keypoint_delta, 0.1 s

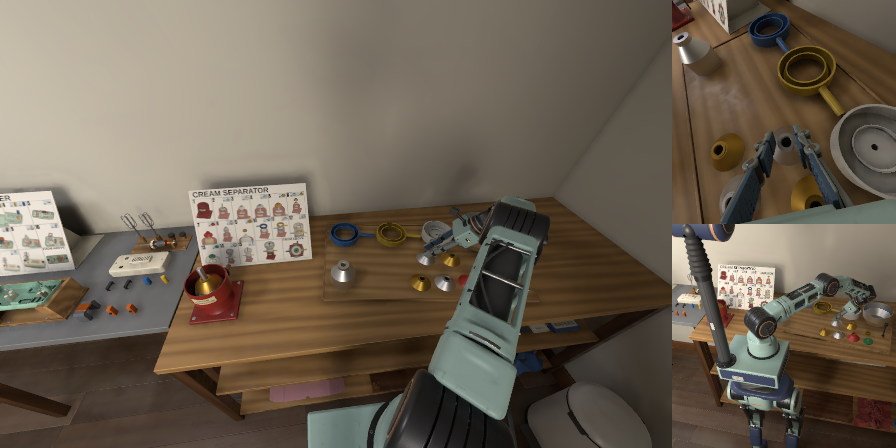R 360 699 627, -57 81 16, 28 1 96, 32. Base. Camera 761, 0 67 74, 100 0 0

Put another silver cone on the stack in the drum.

R500503500500500500500500500 B500500500
